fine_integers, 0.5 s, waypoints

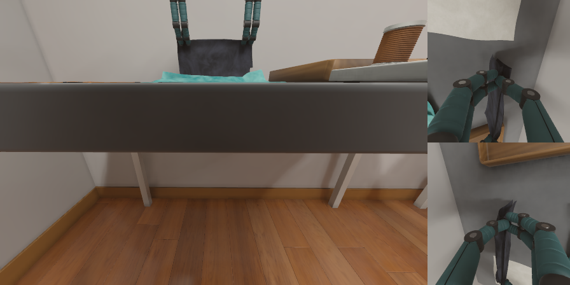R 727 -105 128, 35 -1 -94, -94 1 -35, 0, tips 0 9 140, 12 20 145, -12 21 145. L 724 94 128, 35 -2 -94, 94 -1 35, 0, tips 0 3 145, 12 -9 147, -12 -8 147. Base. Head 0 23. Camera 176 0 1, 92 0 -39, 0 -100 0
72726,-10503,12827,-20180,20376,-3786,0,0,906,14002,1152,2004,14483,-1152,2053,14513,72397,9372,12818,20290,20069,3533,0,0,253,14518,1152,-918,14673,-1151,-833,14681,0,0,0,16,4003

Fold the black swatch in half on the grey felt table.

74167,-10543,14574,-19785,19896,-4468,0,0,1685,13405,1151,1208,14233,-1152,1046,14190,73497,9493,14642,19916,19678,4137,38,0,-1802,13299,1151,867,13844,-1152,928,13829,15,-3,1,11,4000
